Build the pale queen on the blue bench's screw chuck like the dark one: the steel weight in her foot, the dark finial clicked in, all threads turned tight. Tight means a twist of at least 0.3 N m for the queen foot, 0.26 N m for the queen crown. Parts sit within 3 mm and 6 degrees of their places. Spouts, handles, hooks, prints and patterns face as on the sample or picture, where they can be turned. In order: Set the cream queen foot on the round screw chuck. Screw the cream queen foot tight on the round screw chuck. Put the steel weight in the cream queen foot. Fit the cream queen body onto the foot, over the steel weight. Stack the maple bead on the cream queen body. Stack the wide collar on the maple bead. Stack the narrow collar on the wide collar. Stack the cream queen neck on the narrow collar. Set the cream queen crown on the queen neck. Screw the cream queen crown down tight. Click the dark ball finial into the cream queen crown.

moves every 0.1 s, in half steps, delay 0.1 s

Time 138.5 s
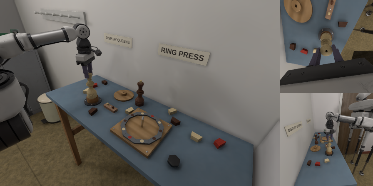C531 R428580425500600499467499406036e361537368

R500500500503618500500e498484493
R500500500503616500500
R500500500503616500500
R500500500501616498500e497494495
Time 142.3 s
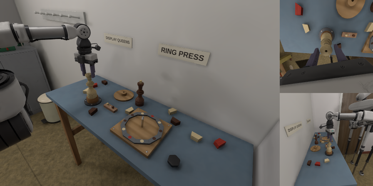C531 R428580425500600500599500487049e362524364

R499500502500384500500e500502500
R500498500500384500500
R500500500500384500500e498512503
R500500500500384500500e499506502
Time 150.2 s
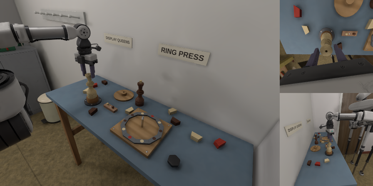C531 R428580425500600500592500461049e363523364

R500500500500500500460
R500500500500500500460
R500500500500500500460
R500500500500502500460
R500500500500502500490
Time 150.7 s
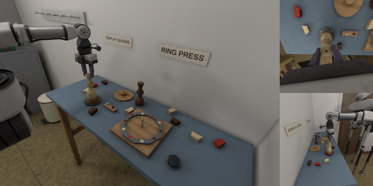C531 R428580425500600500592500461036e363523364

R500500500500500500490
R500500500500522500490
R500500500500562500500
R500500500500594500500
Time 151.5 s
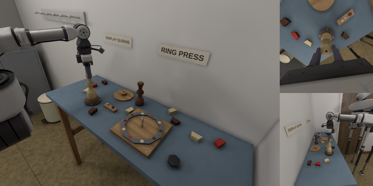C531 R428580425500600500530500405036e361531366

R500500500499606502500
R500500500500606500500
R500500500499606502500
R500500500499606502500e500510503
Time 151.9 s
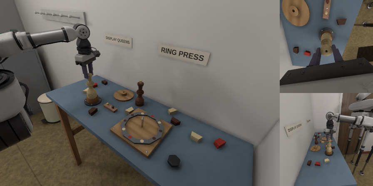C531 R428580425501600500456500410036e361536367

R500500500499606502500e500492497
R500500500499596502500
R500500500499580502500
R500500500500568503500
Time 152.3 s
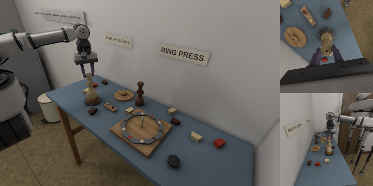C531 R428580425501600500409501459036e361536368

R500500500500562503500
R500500500500548503500
R500500500500528503500
hold
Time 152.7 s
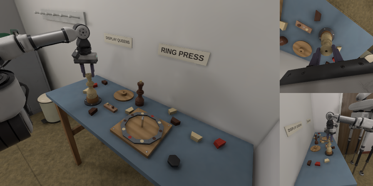C531 R428580425501600500400501494036e361538368

hold
R500500500500504503516
hold
hold
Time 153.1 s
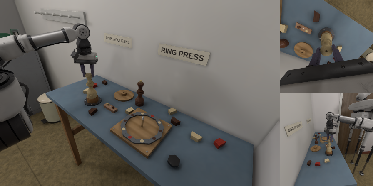C531 R428580425501600500400501495036e361538368

hold
hold
R500500500500502500500
hold
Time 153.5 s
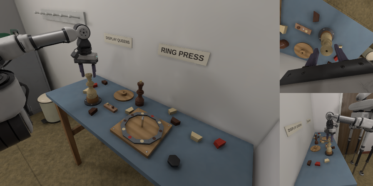C531 R429580425500600500400500497052e361538368

hold
R500490500e501482496
R501478498498498499496e504470495
R512458492494490501500
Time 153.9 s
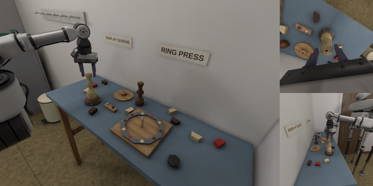C531 R429578425500600500400500497052e362535368

R528452481490480500489
R554478464484468498500
R574516452477458494484
R578548450475454493500
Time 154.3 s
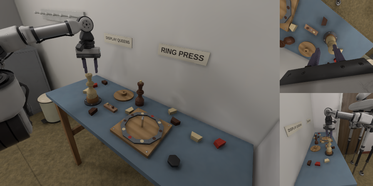C531 R439574418503599489403501475036e367531371

R574564454473452492497
R566576458476452489500
R563582463477454487497
R559584468480454484500
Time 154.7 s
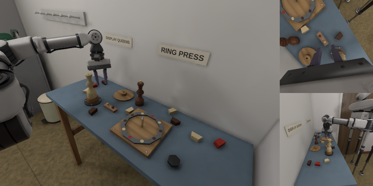C531 R453589409517595475417500444030e369540375

R555584469481456485500e492556501
R544580476486462486500
R534570483490470487500
R520548491493480489500
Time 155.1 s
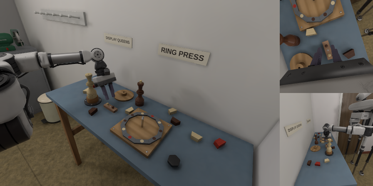C531 R463605404534590472435500424030e367552375

R509530495495488493500
R503514500
hold
hold
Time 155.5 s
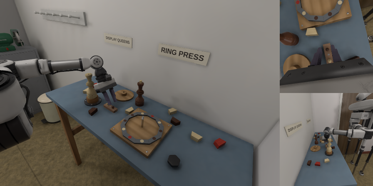C531 R465609404538588471440500420030e366555374

R500500500
R500502500
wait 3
R500506500
R500514500
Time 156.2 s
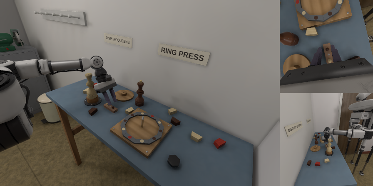C531 R465609404538588471440500420030e366556374

R500524500
R500530500
R500528500
R500520500
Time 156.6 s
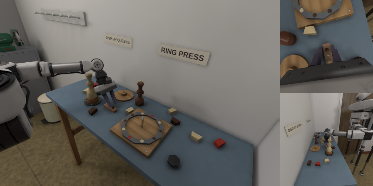C531 R465615404538588471439500420030e366558374

R500510500
hold
hold
R500500500500500500470
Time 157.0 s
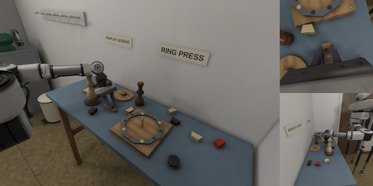C531 R465617404538588471439500420030e366559374

hold
hold
hold
hold
hold
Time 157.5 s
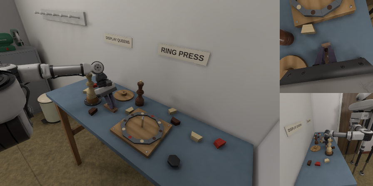C531 R465617404538588471439500420012e366559374

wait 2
R500490500
R500476500
R498452499
R497430500
R491412505
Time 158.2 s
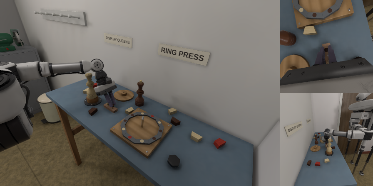C531 R464610404538588472440500420012e366555374

R481404511
R467404520
R452410528
R444418532
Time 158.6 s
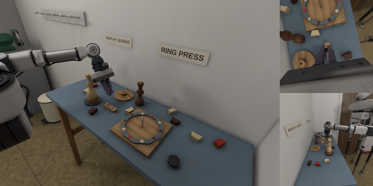C531 R459590407538588472440500420012e364546372

R439422536
R433428539
R429436541e490466484
R423448546
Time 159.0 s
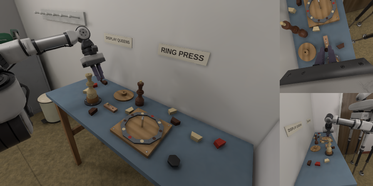C531 R446574414538588472440500420012e361539369

R419460548
R424480544
R435496538
R457508525
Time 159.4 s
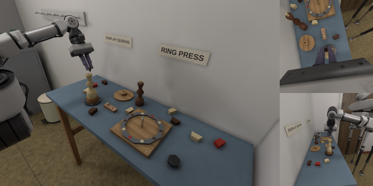C531 R429567423538588471439500420012e360538367

R479516514
hold
R499506502
hold
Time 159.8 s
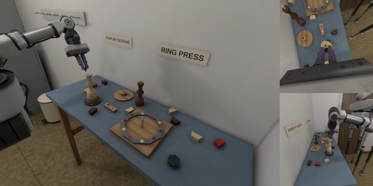C531 R425569426538588471439500420012e360539367

hold
R501502498
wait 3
R503500500
R508502496
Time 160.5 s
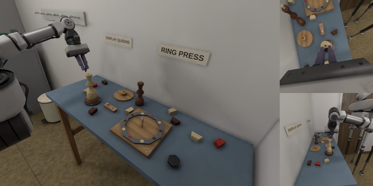C531 R425570426538588472440500420012e360539367

R513504493
R516504492
R514504496
R511504496
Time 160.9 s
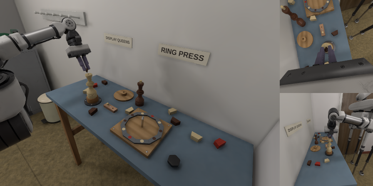C531 R428570424538588472439500420012e360539367

R507504498
R504504498
R501504498
R500504500
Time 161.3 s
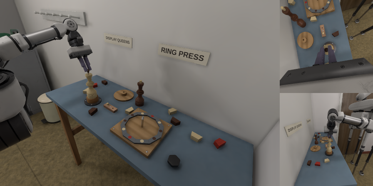C531 R429571424538588472440500420012e360540368

R499506502
R500510500
R500508500
R500506500
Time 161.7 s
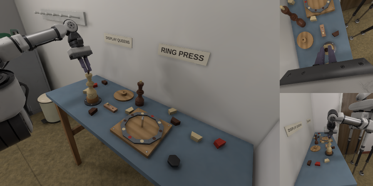C531 R429573424538588472440500420012e360541368

hold
hold
hold
R501502498
R501506498
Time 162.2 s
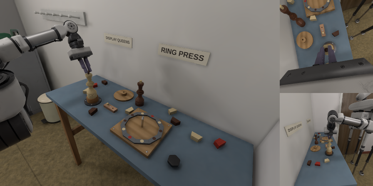C531 R429573424538588472440500420012e360541368

R501510498
R501510498
R501512498
R502516497
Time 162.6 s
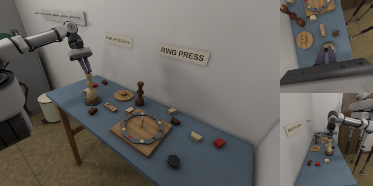C531 R429574424538588472440501420012e359541367

R502516497
R502518497
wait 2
R502514497
R501508498
R500502500
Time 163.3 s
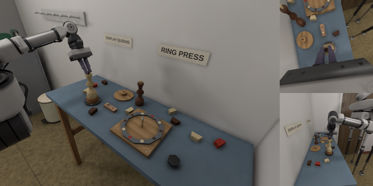C531 R429574424538588472440501420012e359542367

R500498500
R500494500
hold
R498492499
